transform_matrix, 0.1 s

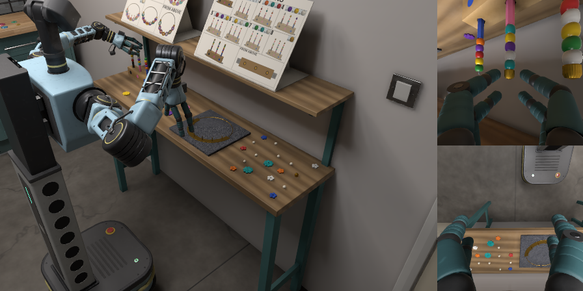R 251 -350 1072, 0 0 -100, 0 100 0, 112, tips 19 -66 131, 19 66 131, -19 66 131, -19 -66 131. L 635 483 975, 71 -52 -47, 59 81 0, 26, tips 18 21 131, 19 -21 131, -19 -21 131, -19 21 131. Base. Camera -330 -1190 1706, 55 60 -58, 74 -67 1
right matrix: -1.000 0.002 -0.003 0.251 0.002 1.000 0.003 -0.350 0.003 0.003 -1.000 1.072; gripper: 0.112; thumb: 0.019 -0.066 0.131; index: 0.019 0.066 0.131; middle: -0.019 0.066 0.131; ring: -0.019 -0.066 0.131
left matrix: -0.383 0.586 0.714 0.635 0.274 0.810 -0.518 0.483 -0.882 -0.003 -0.470 0.975; gripper: 0.026; thumb: 0.018 0.021 0.131; index: 0.019 -0.021 0.131; middle: -0.019 -0.021 0.131; ring: -0.019 0.021 0.131
base: 0.000 0.000 0.000

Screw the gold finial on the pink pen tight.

left matrix: -0.455 0.309 0.836 0.633 0.145 0.951 -0.273 0.485 -0.879 -0.003 -0.477 0.973; ring: -0.019 0.020 0.131
